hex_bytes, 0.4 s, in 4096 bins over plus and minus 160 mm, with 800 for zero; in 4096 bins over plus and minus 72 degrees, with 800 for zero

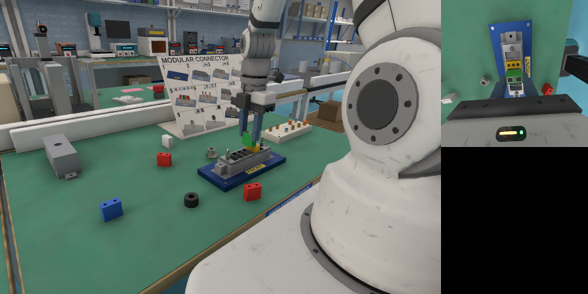R 87 244 613, 0 100 0, 66 0 -75, 35. Base. Camera 346, 2 42 91, 100 -4 0

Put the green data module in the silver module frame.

7FD8018CD80B7F77FFFFF800800800
